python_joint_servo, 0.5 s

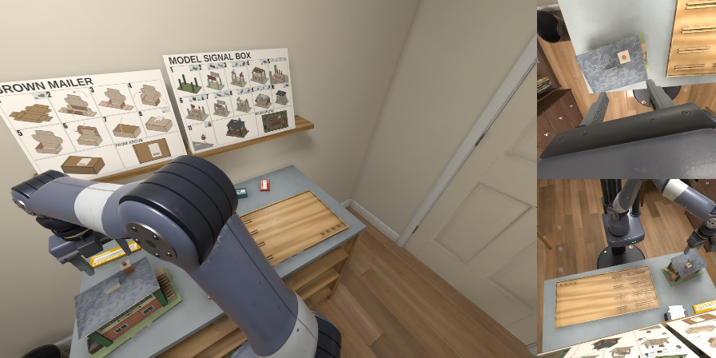R joints -39 34 65 0 81 28, 450 323 285, 0 0 -100, 19 -98 0, 70. Torso joints 516. Base. Camera 15 111 755, 68 -39 -62, -50 -87 0
arm.servo_j([-0.689, 0.591, 1.137, 0.002, 1.414, 0.494])
arm.gripper.move(0.070)
torso.move(0.516)
base.move(0.000, 0.000, 0.000)

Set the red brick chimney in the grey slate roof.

arm.servo_j([-0.697, 0.577, 1.143, 0.003, 1.425, 0.501])
